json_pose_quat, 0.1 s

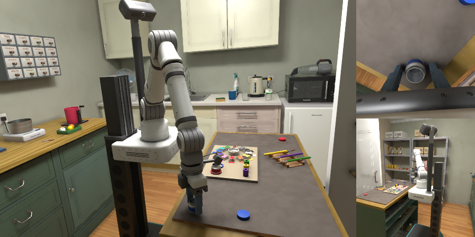R 383 -399 32, 0 1 -100, 65 -76 -1, 54. Base. Camera 586 -1019 486, -35 91 -24, 94 34 -7
{"arm": {"position": [0.383, -0.399, 0.032], "rotation": [0.004, -0.938, -0.348, -0.001], "gripper": 0.054}, "base": [0.000, 0.000, 0.000]}

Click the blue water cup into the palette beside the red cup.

{"arm": {"gripper": 0.027}}
